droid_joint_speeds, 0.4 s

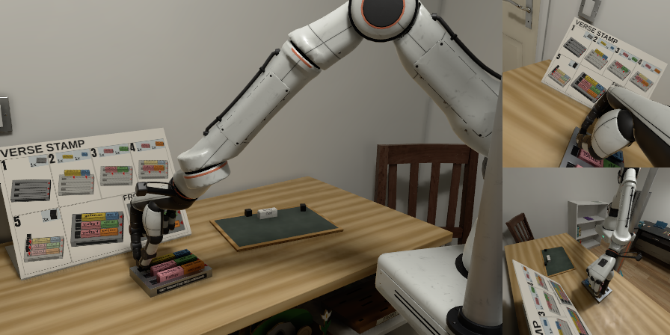R joints -62 39 100 -92 21 118, 438 609 53, 1 21 -98, 93 37 8, 3, tips 22 49 176, 23 83 178, 10 64 89, -14 61 80, -31 60 72. Torso joints 555. Camera -533 620 548, 92 -24 -29, -25 -97 2

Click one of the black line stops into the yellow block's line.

[0.00, 0.02, 0.01, -0.09, 0.00, 0.09, 1.00, 0.000, 0.000, 0.000, 0.000, 0.000, 0.000, 0.000, 0.000, 0.000, 0.000, 0.000, 0.000, 0.000, 0.000, 0.000, 0.000]
